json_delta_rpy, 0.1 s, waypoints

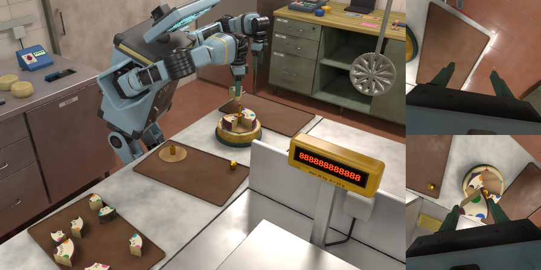R 458 -36 259, 0 -1 -100, -48 88 -1, 63. L 427 384 211, 0 0 -100, 1 100 0, 81. Base. Camera 943 -1477 1003, -34 77 -54, 92 40 -1

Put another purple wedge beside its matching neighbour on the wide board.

{"right": {"position": {"x": -13.7, "y": 58.4, "z": -13.0}, "rotation": {"roll": 0.2, "pitch": 0.1, "yaw": 0.5}, "grip": 0.54}, "left": {"position": {"x": -0.1, "y": -0.1, "z": 0.3}}, "base": {"forward": 0.1, "left": -0.3, "turn_left": 0.0}}
